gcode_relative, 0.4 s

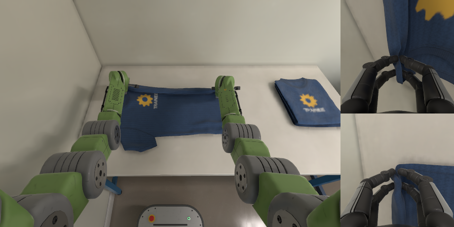R 776 -297 46, 57 -20 -79, -81 0 -59, 4, tips 19 -11 146, 18 9 145, -18 12 147, -18 -11 146. L 795 276 68, 61 18 -78, -79 21 -57, 0, tips 18 10 145, 18 -5 143, -18 -7 143, -18 9 145. Base. Head 0 56. Camera 107 0 786, 56 0 -83, 0 -100 0

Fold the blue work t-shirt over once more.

T1 G91 G1 X0.0 Y0.0 Z0.0 A0.0 B0.0 C0.0 S18.0
T1 M100 (thumb) 0.0 -3.3 -0.3
T1 M100 (index) 0.0 4.3 0.6
T1 M100 (middle) 0.0 3.4 0.3
T1 M100 (ring) 0.0 -3.3 0.2
T2 G91 G1 X0.0 Y0.0 Z0.0 A0.0 B0.0 C0.0 S20.8
T2 M100 (thumb) 0.0 17.7 6.8
T2 M100 (index) 0.0 -26.0 10.1
T2 M100 (middle) 0.0 -26.3 9.9
T2 M100 (ring) 0.0 27.2 10.0
